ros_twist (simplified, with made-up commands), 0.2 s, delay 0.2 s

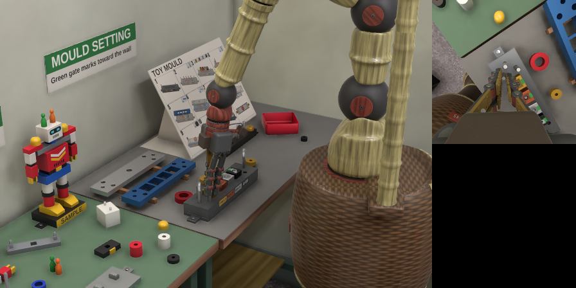R 431 -34 83, 10 7 -99, 63 -78 1, 9. Base. Camera 149 1698 1017, 14 -90 -42, -99 -15 0

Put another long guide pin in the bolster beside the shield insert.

twist: {linear: {x: -0.001, y: 0.001, z: -0.019}, angular: {x: -0.01, y: -0.02, z: 0.00}}
gripper: {position: 0.021}
cmd_vel: {linear: {x: 0.000, y: 0.000}, angular: {z: 0.00}}
